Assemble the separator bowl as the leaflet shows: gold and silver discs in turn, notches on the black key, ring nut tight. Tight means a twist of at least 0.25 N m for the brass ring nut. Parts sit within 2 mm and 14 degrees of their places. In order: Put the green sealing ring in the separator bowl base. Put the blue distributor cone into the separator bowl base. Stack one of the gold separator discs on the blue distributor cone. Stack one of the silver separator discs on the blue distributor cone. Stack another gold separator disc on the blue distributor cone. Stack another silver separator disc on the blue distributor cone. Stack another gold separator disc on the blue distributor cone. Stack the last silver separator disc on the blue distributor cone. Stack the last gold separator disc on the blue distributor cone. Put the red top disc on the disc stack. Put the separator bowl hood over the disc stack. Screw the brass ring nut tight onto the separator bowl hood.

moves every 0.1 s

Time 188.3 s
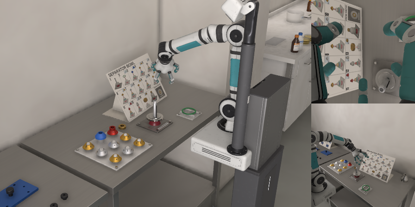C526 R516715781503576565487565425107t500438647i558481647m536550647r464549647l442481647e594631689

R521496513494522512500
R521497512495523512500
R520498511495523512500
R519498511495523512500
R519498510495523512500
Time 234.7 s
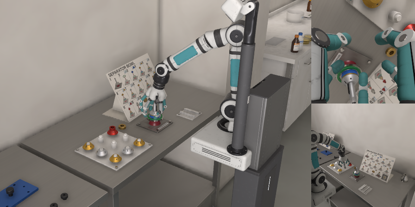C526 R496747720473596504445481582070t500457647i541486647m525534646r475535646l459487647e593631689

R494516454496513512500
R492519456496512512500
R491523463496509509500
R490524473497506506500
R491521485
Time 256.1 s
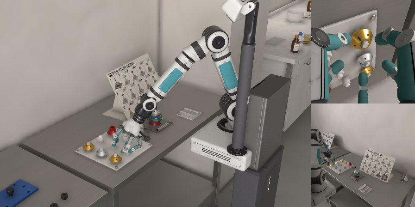C526 R463762665452588492413455521070t500457647i541487646m525535646r475535646l459486646e566636683

R491506498502500489500
R490507499502500486500
R489508499503500484500
R489509498503500484500
R491510498503500484500
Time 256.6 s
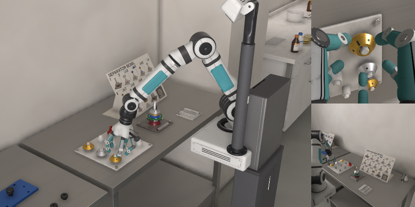C526 R457767664477597496404479519070t500457647i541487646m525535646r475535646l459486646e551643681

R493510499503500485500
R495511499502500487500
R497513499501500490500
R499514500501500494500t500502500i499500500m499499500r501499500l501501500
R501512500t500505500i496501500m497496500r503496500l505502500
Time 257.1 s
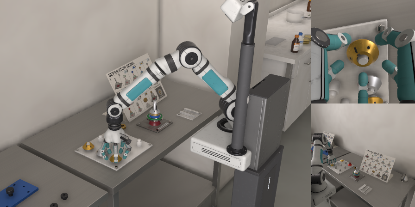C526 R455774664500600500402500519070t500457647i541487646m525535646r475535646l459486646e538653678

R501508500t500505500i492503500r505494500l508503500
R501505500500500500500t500505500i496501500m497496500r503497500l504501500
R501502500t500505500i496502500m497496500r503497500l504501500
Rt500505500i496501500m497496500r502497500l504501500
Rt500502499i497501499m498498499l504501499
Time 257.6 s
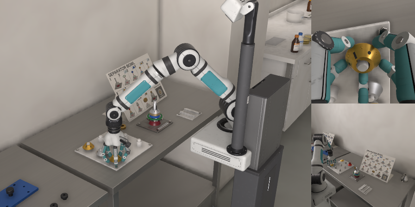C526 R455777664500600500402500518057t500464647i535489646m521529647r479530646l465489647e536654678

Rt500506497i492503497m495493497r505492497l509503497
Rt500510496i487504495m492489495r509488495l514505495
R502498500i486505495m491488495r509487494l514505495
R502491500
R502482501l513504495
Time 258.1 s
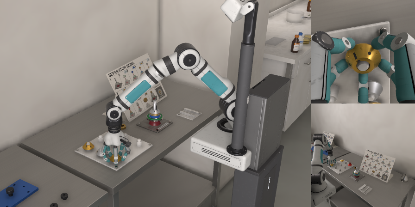C526 R455776664500600500402500518054t500466646i533489646m521528646r480528646l467489646e537654678

R502472503i487504495
R504465507
R511464520500502500500
R517467534500504500500
R521474543500505500500
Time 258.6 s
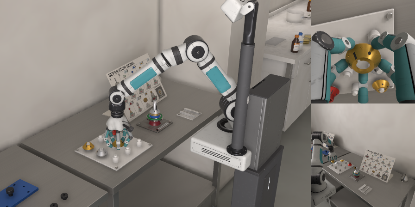C526 R459759672500600500402500521054t500466646i533489646m521528646r480528646l467489646e548645683

R523481546500506500500
R523485547500507500500
R524486547501507499500
R524486547501507499500
R524486547501507500500
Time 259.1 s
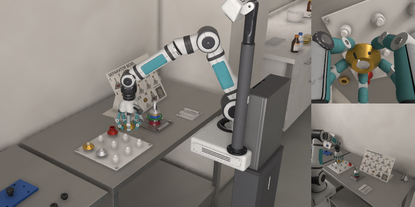C526 R472750698500600500406500534054t500466646i533489646m521528646r480528646l467489646e561638691

R524486548500507500500
R524486548500507499500
R524487548501507499500
R523487548501506500500
R524489548501506500500
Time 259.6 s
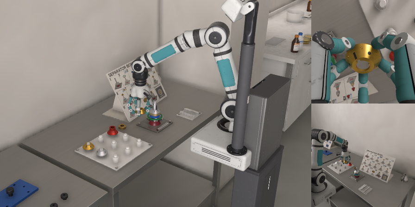C526 R485743725500600499411500545054t500466646i533489646m521528646r480528646l467489646e571635696

R525491548501507500500r510489494l513505495
R525495548501507499500
R524497548500506499500
R522500545500504500500
R520503540501503500500
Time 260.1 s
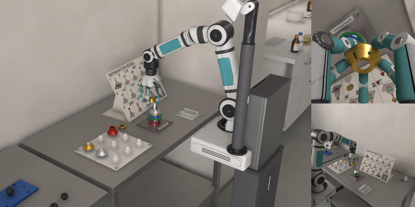C526 R497741751500600499417500555054t500466646i533489646m521528646r480528646l467489646e575635702

R515503529
R510502518
R505501509
hold
hold
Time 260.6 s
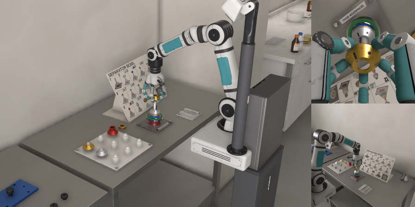C526 R502743760500600500417500556054t500466646i533489646m521528646r480528646l467489646e574635704

hold
hold
R502506500
R502513500
R501517500
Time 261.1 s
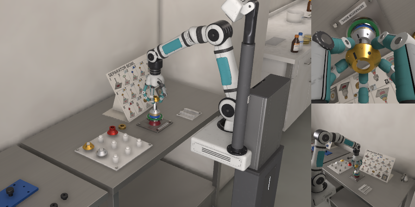C526 R502746760500600500417500556054t500466646i533489646m521528646r480528646l467489646e573636705

R501519500
R502522500
R502524500i487506496m491490495r509488495
R501522500
R501518500
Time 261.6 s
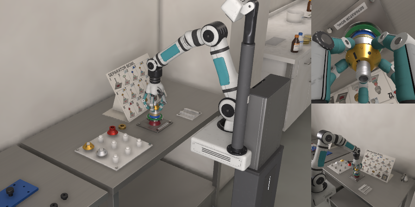C526 R502758760500600500417500556054t500466646i533489646m521528646r480528646l467489646e568638709

R502512500
R502508500t500507498i490504496m493492496r507491496l510503496
R501504500t500502499i497501499m498497499r502497499l504501499
R501501500t500499500i501500500m501500500r500501500l499500500
hold
